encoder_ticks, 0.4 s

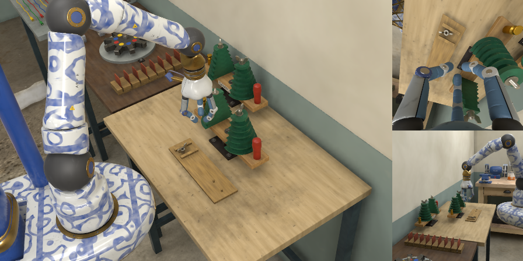R joints -70 26 -46 111 23 53 -3, 412 227 147, 1 0 -100, 96 28 1, 20, tips 0 -18 147, 15 9 147, -15 9 147. Torso joints 534. Base. Camera 257 -822 1040, 10 74 -67, 97 -21 -10
1249,2340,1527,3308,2307,2646,2013,20,0,-18,147,15,9,147,-15,9,147,534,0,0,2048

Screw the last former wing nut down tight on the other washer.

1307,2334,1653,3361,2274,2559,1659,19,0,-18,147,15,9,147,-15,9,147,535,0,0,2048
